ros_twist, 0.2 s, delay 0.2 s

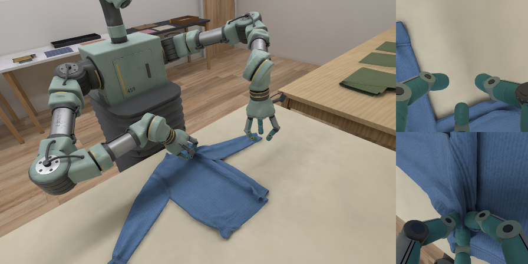R 376 21 34, 0 60 -80, -50 -69 -52, 3, tips 0 -8 147, 9 6 147, -8 6 148. L 575 185 117, 12 5 -99, 98 14 12, 35, tips 0 26 147, 22 -13 147, -22 -13 146. Base. Camera 899 -369 601, -62 51 -59, 68 73 -8

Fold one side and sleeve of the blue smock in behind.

right_twist: {linear: {x: 0.000, y: 0.000, z: 0.000}, angular: {x: 0.00, y: 0.00, z: 0.00}}
right_gripper: {position: 0.027}
right_thumb: {thumb_x: 0.000, thumb_y: 0.000, thumb_z: 0.000}
right_index: {index_x: 0.000, index_y: 0.000, index_z: 0.000}
right_middle: {middle_x: 0.000, middle_y: 0.000, middle_z: 0.000}
left_twist: {linear: {x: -0.057, y: 0.073, z: -0.038}, angular: {x: -0.09, y: 0.01, z: 0.73}}
left_gripper: {position: 0.035}
left_thumb: {thumb_x: 0.000, thumb_y: 0.000, thumb_z: 0.000}
left_index: {index_x: 0.000, index_y: 0.000, index_z: 0.000}
left_middle: {middle_x: 0.000, middle_y: 0.000, middle_z: 0.000}
cmd_vel: {linear: {x: 0.000, y: 0.000}, angular: {z: 0.00}}
